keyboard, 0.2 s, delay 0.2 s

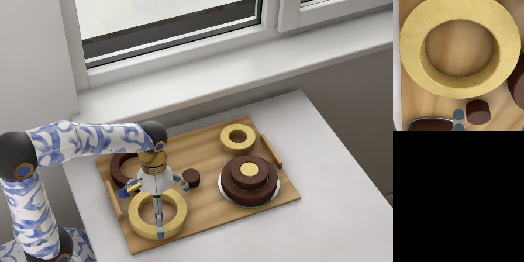R -108 1323 1009, 1 100 1, -12 0 99, 142, tips 0 -89 142, 76 45 143, -76 45 143. Base. Camera 1379, -1 72 69, 100 1 0

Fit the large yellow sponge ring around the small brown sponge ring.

> f7
